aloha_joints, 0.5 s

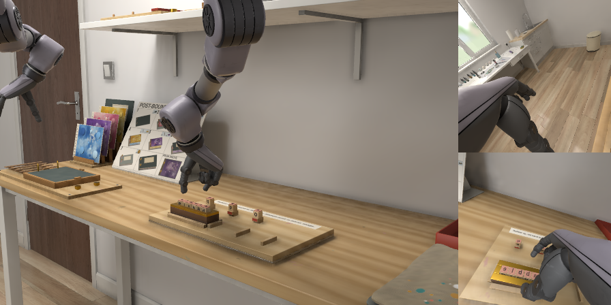R joints -34 9 99 152 46 -79, 216 -279 106, 25 19 -95, 31 -94 -11, 34, tips 15 13 124, 23 80 125, 5 44 74, -11 40 66, -27 38 60. L joints 28 -11 64 134 87 -82, 578 177 257, 16 -2 -99, -1 -100 2, 96, tips 15 12 123, 26 -105 124, 5 -106 125, -16 -106 122, -40 -102 103. Torso joints 766. Camera -960 -29 406, 95 -27 -17, -27 -96 0
[0.491, -0.190, 1.110, 2.337, 1.519, -1.433, 1.00, 0.015, 0.012, 0.123, 0.026, -0.105, 0.124, 0.005, -0.106, 0.125, -0.016, -0.106, 0.122, -0.040, -0.102, 0.103, -0.601, 0.152, 1.730, 2.653, 0.810, -1.378, 0.35, 0.015, 0.013, 0.124, 0.023, 0.080, 0.125, 0.005, 0.044, 0.074, -0.011, 0.040, 0.066, -0.027, 0.038, 0.060, 0.766]

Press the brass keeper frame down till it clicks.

[0.492, -0.189, 1.108, 2.337, 1.518, -1.432, 1.00, 0.015, 0.012, 0.123, 0.026, -0.105, 0.124, 0.005, -0.106, 0.125, -0.016, -0.106, 0.122, -0.040, -0.102, 0.103, -0.819, 0.235, 1.924, 2.663, 0.819, -1.291, 0.36, 0.015, 0.013, 0.124, 0.024, 0.080, 0.125, 0.005, 0.044, 0.074, -0.011, 0.040, 0.066, -0.027, 0.038, 0.060, 0.766]
